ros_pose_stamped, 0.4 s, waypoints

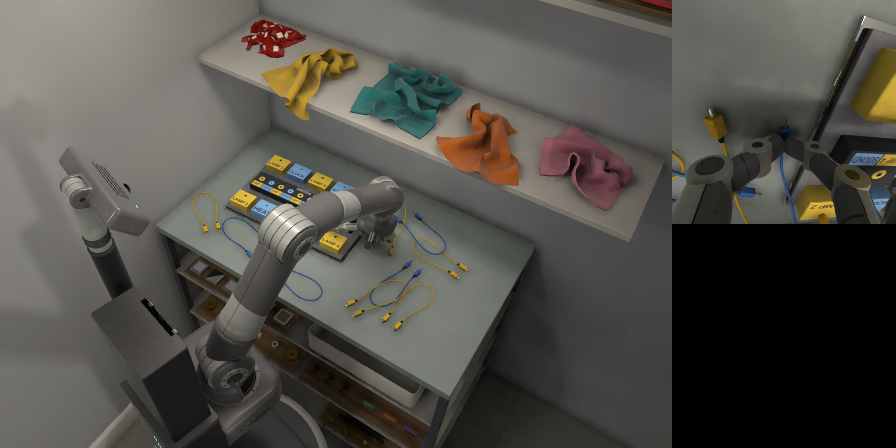R 657 77 29, 18 26 -95, -43 89 16, 0, tips 0 -12 175, 30 125 157, 0 9 177, -30 125 157. Base. Camera -233 -691 1381, 46 48 -74, 73 -69 0
pose: {position: {x: 0.6572, y: 0.0768, z: 0.0292}, orientation: {x: -0.210, y: 0.964, z: 0.109, w: 0.117}}
gripper: {position: 0.0000}
thumb: {thumb_x: 0.0000, thumb_y: -0.0120, thumb_z: 0.1752}
index: {index_x: 0.0303, index_y: 0.1247, index_z: 0.1567}
middle: {middle_x: 0.0000, middle_y: 0.0088, middle_z: 0.1769}
ring: {ring_x: -0.0303, ring_y: 0.1247, ring_z: 0.1568}
base: {forward: 0.0000, left: 0.0000, turn_left: 0.000}

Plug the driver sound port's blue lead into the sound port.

pose: {position: {x: 0.6520, y: 0.0768, z: 0.0269}, orientation: {x: -0.210, y: 0.966, z: 0.106, w: 0.105}}
thumb: {thumb_x: 0.0000, thumb_y: -0.0108, thumb_z: 0.1746}
index: {index_x: 0.0303, index_y: 0.1248, index_z: 0.1569}
middle: {middle_x: 0.0000, middle_y: 0.0046, middle_z: 0.1751}
ring: {ring_x: -0.0303, ring_y: 0.1248, ring_z: 0.1568}
